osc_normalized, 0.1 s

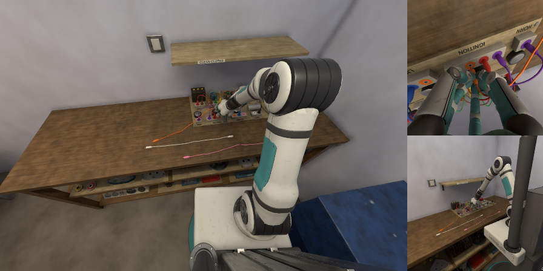R 657 57 78, 47 25 -85, 74 40 53, 7, tips 0 -13 144, 12 -3 148, 6 9 145, -6 8 145, -10 -4 149. Base. Camera 15 185 723, 58 -2 -81, -3 -100 0

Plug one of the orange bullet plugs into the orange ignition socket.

[0.001, 0.000, -0.007, 0.000, 0.000, 0.000, 1.00, 0.000, 0.000, 0.000, 0.000, 0.000, 0.000, 0.000, 0.000, 0.000, 0.000, 0.000, 0.000, 0.000, 0.000, 0.000, 0.000, 0.000, 0.000]
